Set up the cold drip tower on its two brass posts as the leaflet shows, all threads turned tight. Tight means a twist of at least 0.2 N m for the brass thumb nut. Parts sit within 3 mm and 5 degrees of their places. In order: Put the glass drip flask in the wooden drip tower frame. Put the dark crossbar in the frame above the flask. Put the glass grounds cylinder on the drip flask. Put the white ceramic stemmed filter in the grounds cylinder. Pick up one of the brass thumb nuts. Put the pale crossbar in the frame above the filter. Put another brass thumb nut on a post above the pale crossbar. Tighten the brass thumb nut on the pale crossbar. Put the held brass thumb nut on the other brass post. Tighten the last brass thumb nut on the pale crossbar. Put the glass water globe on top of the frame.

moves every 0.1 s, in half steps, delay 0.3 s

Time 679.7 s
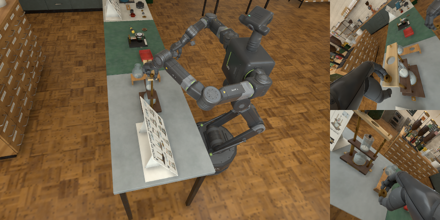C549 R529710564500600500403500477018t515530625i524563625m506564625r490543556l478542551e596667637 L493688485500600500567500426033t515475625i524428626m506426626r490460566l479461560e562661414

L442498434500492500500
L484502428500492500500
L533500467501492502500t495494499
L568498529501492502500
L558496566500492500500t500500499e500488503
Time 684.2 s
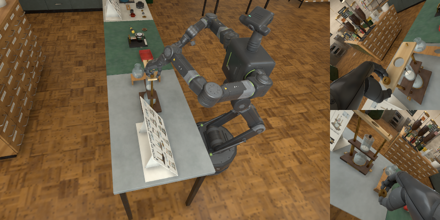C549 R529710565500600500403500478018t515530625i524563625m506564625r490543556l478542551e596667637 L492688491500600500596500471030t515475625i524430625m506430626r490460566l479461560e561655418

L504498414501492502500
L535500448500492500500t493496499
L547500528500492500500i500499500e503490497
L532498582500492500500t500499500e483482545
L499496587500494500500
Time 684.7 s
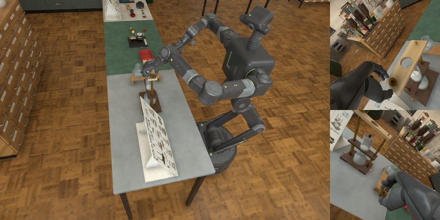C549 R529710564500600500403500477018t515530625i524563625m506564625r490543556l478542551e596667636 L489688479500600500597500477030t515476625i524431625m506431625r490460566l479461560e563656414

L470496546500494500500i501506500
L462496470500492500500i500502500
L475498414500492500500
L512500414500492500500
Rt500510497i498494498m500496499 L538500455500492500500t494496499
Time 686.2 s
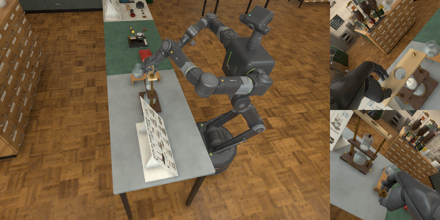C549 R529710564500600500403500477019t515529625i524563625m506564625r490543556l478542551e596667637 L487688491500600500600500494029t515475624i524431625m506431625r490460566l479461560e559653426

hold
L503498500
hold
hold
L502498499500498500500
hold
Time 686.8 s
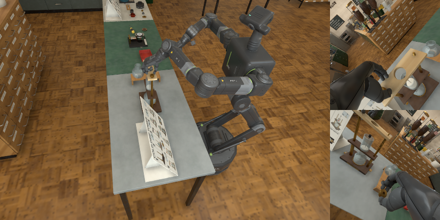C549 R529710565500600500403500478019t515529624i524563625m506564625r490543556l478542551e596667637 L487688492500600500600500494029t515475624i524431625m506431625r490460566l479461560e559653427

hold
L500496450500498500500
L504496411500494500500
L525498417500492500500
L542498460500492500500
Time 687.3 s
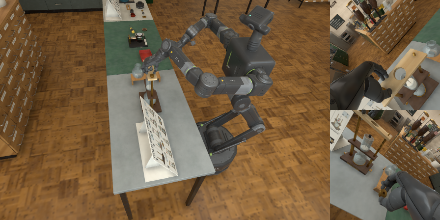C549 R529710565500600499403500478019t515529624i524563625m506564625r490543556l478542551e596667637 L487688490500600500600500494029t515475624i524431625m506431625r490460566l479461560e559653426

L539498538500494500500e494486518
L515498584500492500500
L483498582500492500500
L463498536500494500500
L470496460500492500500
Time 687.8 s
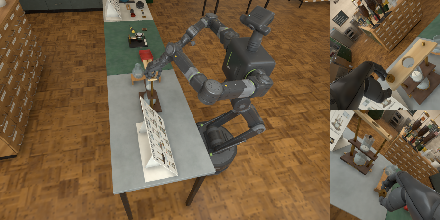C549 R529710564500600500403500477019t515529624i524563625m506564625r490543556l478542551e596667637 L492688486500600500600500502033t515476624i523427626m506429626r490460566l479461560e560652421

L494498411500492500500
L529498419501492502500
L546498464500492500500e515492462
L536498543500492500500
L506496589500492500500
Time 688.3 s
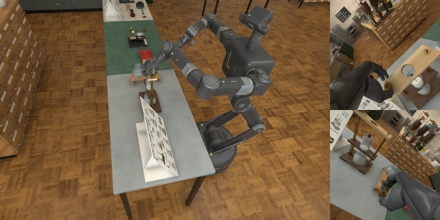C549 R529710565500600500403500478019t515529624i524563625m506564625r490543556l478542551e596667637 L489688480500600500600500508031t516477625i524431625m506431625r490460566l479461560e561653419

L474498581500494500500
L460498533500494500500
L474498456500492500500
L503498409500492500500e517500439
L534498419501492502500
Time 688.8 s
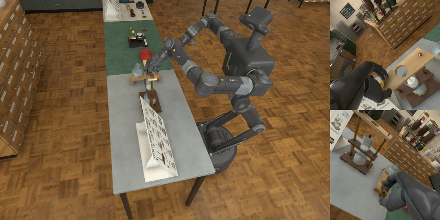C549 R529710565500600499403500478019t515529624i524563625m506564625r490543556l478542551e596667637 L487688491500600499599500515030t515475624i524431625m506431625r490460566l479461560e558652430

L548498470500492500500
L531498550500492500500
L497498591499492498500
L466498578500494500500
L458498527500494500500
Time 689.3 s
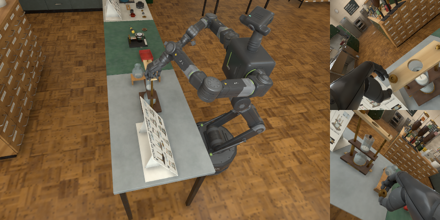C549 R529709564500600500403500477019t515529624i524563625m506564625r490543556l478542551e596667636 L493688483500600500597500523032t515476624i523427626m506431625r490460566l479461560e561652421

L479496453500492500500e509496482
L513498409501492502500
L542498426501492502500
L549498477500492500500
L524498553500494500500
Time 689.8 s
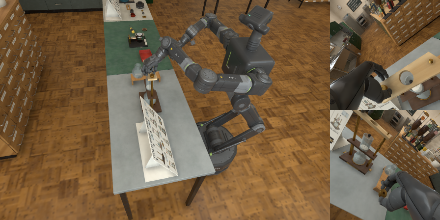C549 R529710565500600499403500478019t515529624i524563625m506564625r490543556l478542551e596667637 L488688484500600500596500528034t518479625i524431625m506431625r490460566l479461560e559651427

L487498591499492498500
L460500570499492498500
L456498519500492500500
L483496449501492502500e505496478
L519498414501494502500e517498426
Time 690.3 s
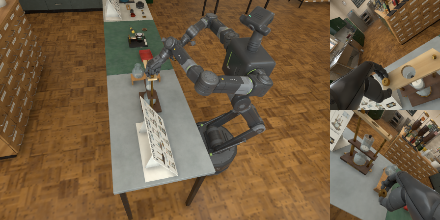C549 R529710564500600500403500478019t515529624i524563625m506564625r490543556l478542551e596667637 L489688491501600500594499534031t515476624i524430625m506429626r490460566l479461560e557651434

Rt499507498m500496498 L529498447501496502500e510498453
L518500506e498500507
L508500540e493496532
hold
hold
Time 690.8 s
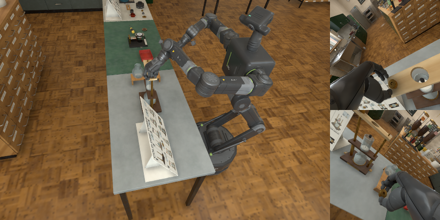C549 R529709563500600500403500477019t514529624i524563625m506564625r490543556l478542551e596667636 L490688482500600501592500539030t515476624i524431625m506431625r490460566l479461560e559651428

Rt501508498 L503496495
hold
Rt502508498
Ri499496499
Rt501509498m499495498 L502496499
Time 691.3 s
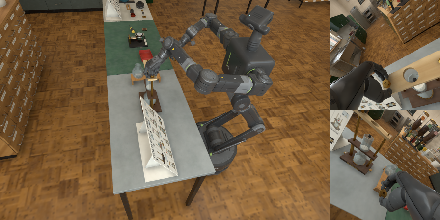C549 R529710564500600500403500478019t514529624i524563625m506564625r490543556l478542551e596667637 L490688485500600500592500539030t515476624i524431625m506431625r490460566l479461560e558650430

hold
hold
hold
hold
Rt501510498i500495499 L503498497
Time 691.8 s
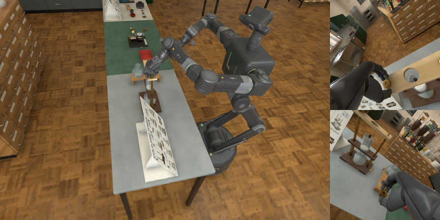C549 R529710565500600500403500478019t515530624i523563625m506563625r490543556l478542551e596667637 L490688486500600500592500539030t515476624i524431625m506431625r490460566l479461560e558650430

Lt500495500i500505500m500505500
hold
Ri499495498 Lt500495500i500505500m500505500
Lt500501500i500505500m500505500
Lt500501500i500501500m500505500
Lt501492498i499503499m500503499r500500499
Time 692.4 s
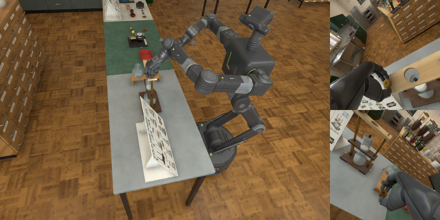C549 R529710564500600500403500478018t515530624i524563625m506563625r490543556l478542551e596667637 L490688485500600500592500538021t515472625i524436626m506435625r490460566l479461560e558650430

Lt502477493i499509497m500507496r500500497l500500498
Lt503468488i498514495m499512494l500500497
Lt503475491i498511496m499510495r500500497l501500497
Li498513496m499512495r500500497l501499497
Lr500500497
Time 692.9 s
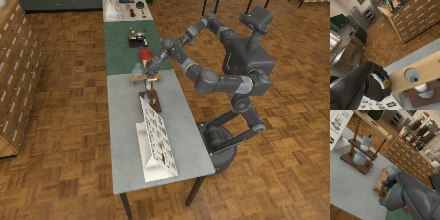C549 R529710564500600500403500478018t515530624i524563625m506563625r490543556l478542551e596667637 L490688485500600500592500538017t515470624i524437625m506437625r490460564l479461558e558650430

Lr500500497l500500498
L503498497500510500500m500511495r500500497l500500498
L503498497500526500500
L502498499500542500500r500499498l500499498
L502498499500550500500
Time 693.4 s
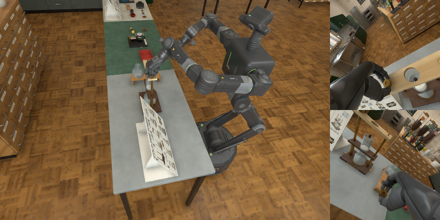C549 R529710564500600500403500478018t515530624i524563625m506563625r490543556l478542551e596667637 L490688485500600500592500538017t514470624i524438625m505438625r490460560l479460554e558650429

L502498499500550500500t501474490i497514495r500499498l500499498
L503498500500550500500t500471488i497516494m500511495r499499499
L503498500500550500500t499468486i497519493m500512494l500499499
L503498500503550500500t499467485i498520492m500513494r500498499
L504498502503550500500m500512494e506508479
